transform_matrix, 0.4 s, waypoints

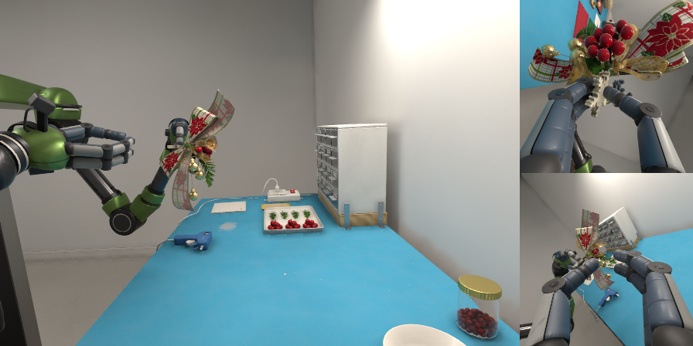R 547 -285 348, 68 74 -2, 63 -59 -50, 20, tips 0 -19 146, 12 18 146, -12 18 147. L 576 -33 325, 26 -93 -25, 17 -21 96, 0, tips 0 3 141, 12 -13 148, -12 -13 148. Camera 808 -790 364, -3 99 -17, 100 2 -6
right matrix: 0.377 0.633 0.677 0.547 -0.323 -0.595 0.736 -0.285 0.868 -0.496 -0.020 0.348; gripper: 0.020; thumb: 0.000 -0.019 0.146; index: 0.012 0.018 0.146; middle: -0.012 0.018 0.147
left matrix: 0.951 0.169 0.258 0.576 0.291 -0.215 -0.932 -0.033 -0.102 0.962 -0.254 0.325; gripper: 0.000; thumb: 0.000 0.003 0.141; index: 0.012 -0.013 0.148; middle: -0.012 -0.013 0.148

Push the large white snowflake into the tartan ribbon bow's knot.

right matrix: 0.248 0.447 0.860 0.539 -0.583 -0.640 0.501 -0.389 0.774 -0.625 0.102 0.352; thumb: 0.000 -0.020 0.145
left matrix: 0.951 0.168 0.259 0.576 0.291 -0.214 -0.932 -0.032 -0.102 0.962 -0.253 0.324; thumb: 0.000 -0.021 0.126; index: 0.012 0.016 0.132; middle: -0.012 0.016 0.132
